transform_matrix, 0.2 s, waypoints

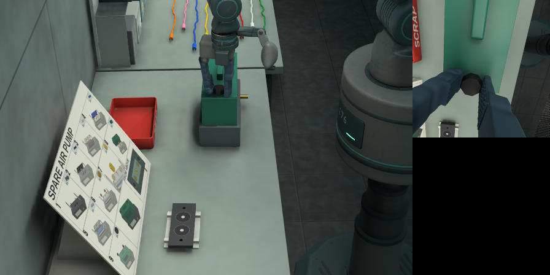R 499 -60 176, 0 0 -100, -88 47 0, 29. Camera 965 1348 1146, -22 -77 -60, -95 30 -2
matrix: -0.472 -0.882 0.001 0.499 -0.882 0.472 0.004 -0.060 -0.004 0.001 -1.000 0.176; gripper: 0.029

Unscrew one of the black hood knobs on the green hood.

matrix: 0.011 -1.000 -0.003 0.497 -1.000 -0.011 0.001 -0.066 -0.001 0.003 -1.000 0.177; gripper: 0.001
